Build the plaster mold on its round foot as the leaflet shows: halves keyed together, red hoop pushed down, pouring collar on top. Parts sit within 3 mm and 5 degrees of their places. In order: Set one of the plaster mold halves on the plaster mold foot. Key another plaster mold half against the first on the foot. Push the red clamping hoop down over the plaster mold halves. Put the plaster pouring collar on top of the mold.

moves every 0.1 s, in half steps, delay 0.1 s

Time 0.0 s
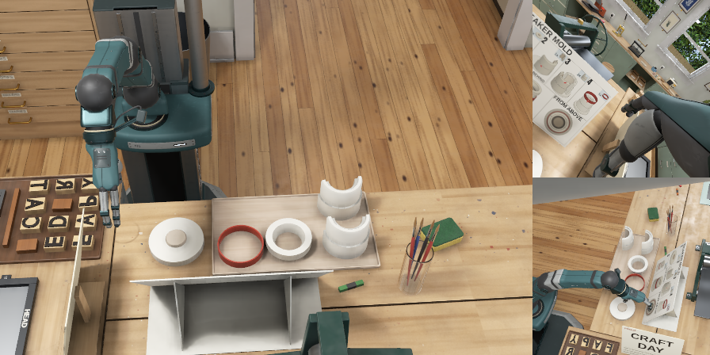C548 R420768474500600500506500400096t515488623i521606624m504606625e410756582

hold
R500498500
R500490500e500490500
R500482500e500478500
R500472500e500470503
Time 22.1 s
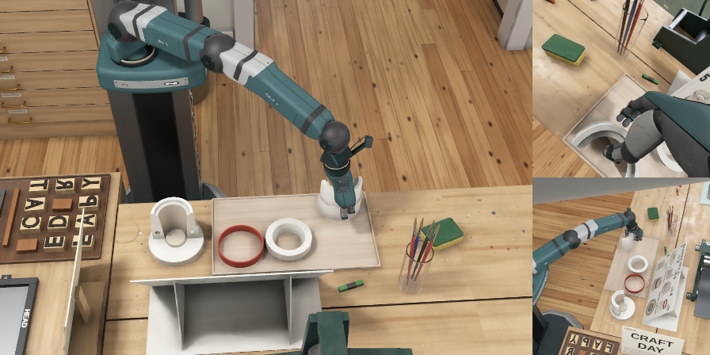C548 R553827524509586550512549414047t515516624i521578626m504578625e473750577

hold
Rt500507500i500493500m500494500
Rt500513500i500487500m500488500
Rt500513500i500487500m500487500
Rt500512500i500486500m500487500
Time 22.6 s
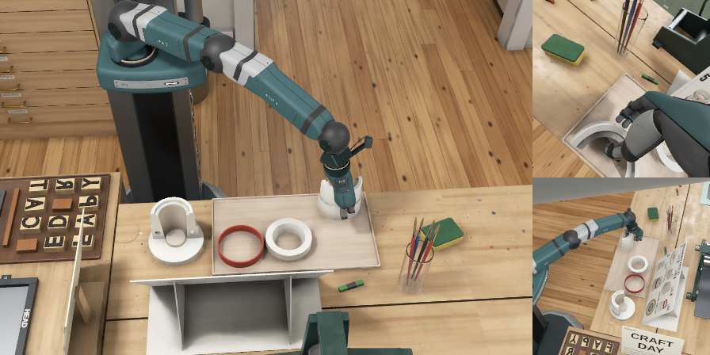C548 R553827523510586550512549414036t515521625i521572626m504573626e473750576

Rt500511500i500493500m500489500
Rt500498499m500499499
Rt501510496i499493497m501496497
Rt502521493i499487495m501493496
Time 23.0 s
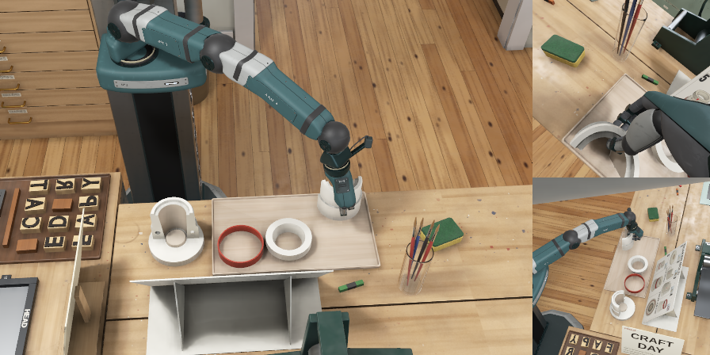C548 R553827523510586550512549414021t515527626i521562626m503564627e473750576

Rt503529489i499483493m501490496
Rt503528490
Ri499483493
Rm500489495
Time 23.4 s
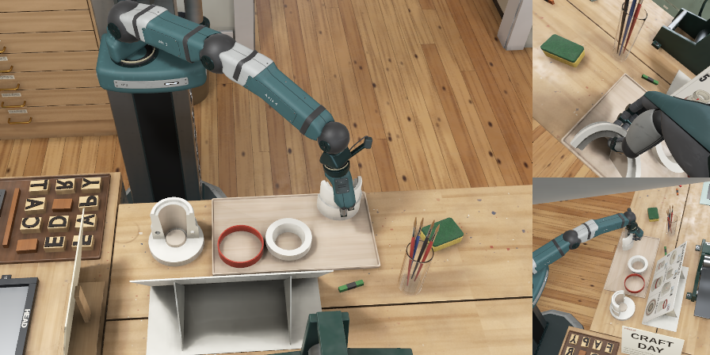C548 R553827523510586550512549414018t515530624i521561625m504564626e473750576

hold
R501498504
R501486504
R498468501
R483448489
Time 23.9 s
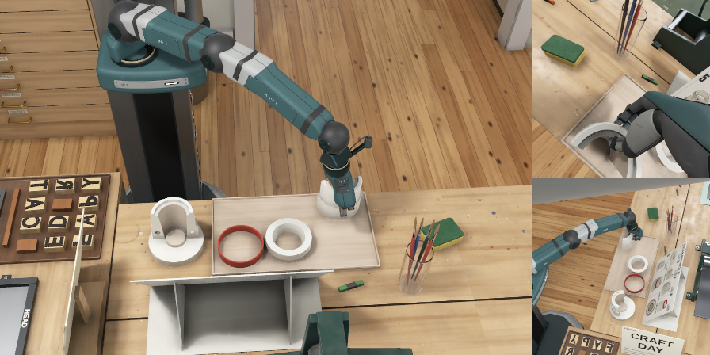C548 R553826523510586550512549414016t514531624i521561625m503563625e473749576

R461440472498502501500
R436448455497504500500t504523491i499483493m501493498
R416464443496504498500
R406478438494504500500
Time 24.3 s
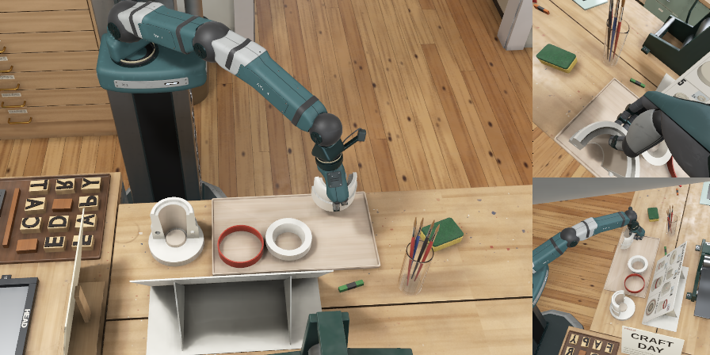C548 R545816517511587549511548413013t514532623i521560625m504560624e468738575

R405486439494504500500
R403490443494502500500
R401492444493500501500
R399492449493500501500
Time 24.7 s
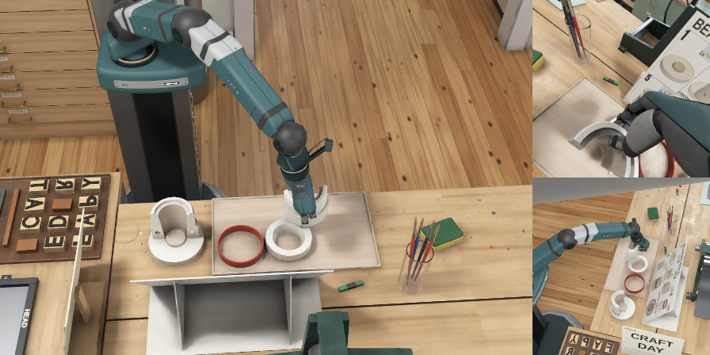C548 R525813504513589544509543410013t514532623i522560625m504561624e457726571

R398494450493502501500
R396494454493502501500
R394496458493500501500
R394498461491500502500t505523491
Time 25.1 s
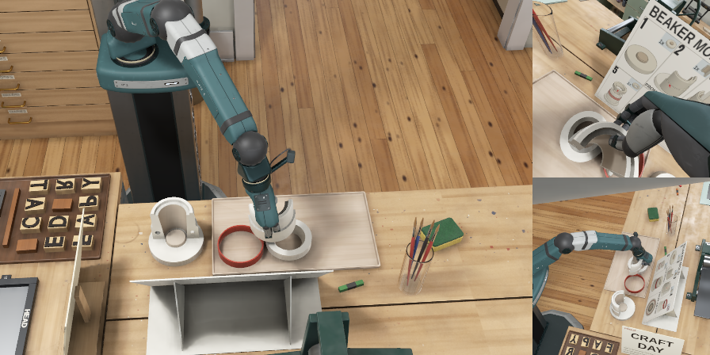C548 R502812493513591539508538408013t514532623i522560625m504561624e446719568

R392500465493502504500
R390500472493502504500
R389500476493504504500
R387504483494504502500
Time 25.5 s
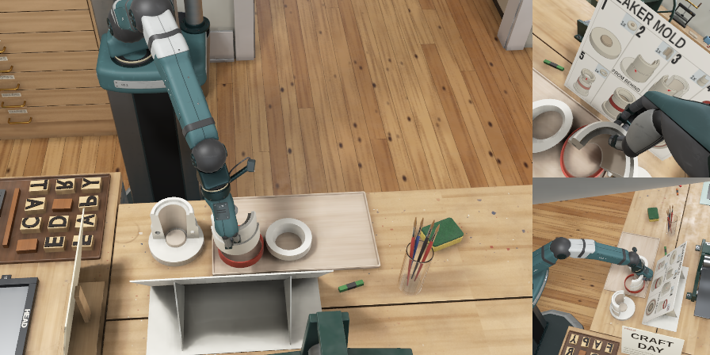C548 R479813485512594533507532406013t515532623i522560625m504560624e435713567

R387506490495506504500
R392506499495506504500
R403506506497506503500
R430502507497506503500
